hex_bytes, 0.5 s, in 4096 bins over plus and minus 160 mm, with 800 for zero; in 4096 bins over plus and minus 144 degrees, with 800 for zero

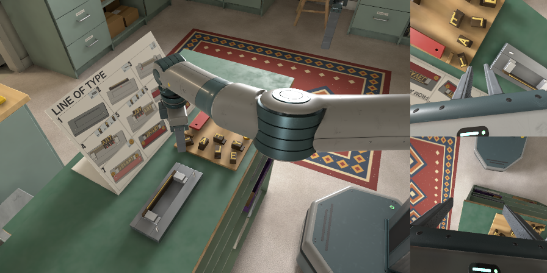R 375 510 888, 0 100 0, -37 0 -93, 128. L -93 687 595, 0 100 -1, 17 -1 -98, 29. Camera 1604, -2 74 67, 100 3 0

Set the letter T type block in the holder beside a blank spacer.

8007F78018008008000008B56E186A7FA7FE7C4C68
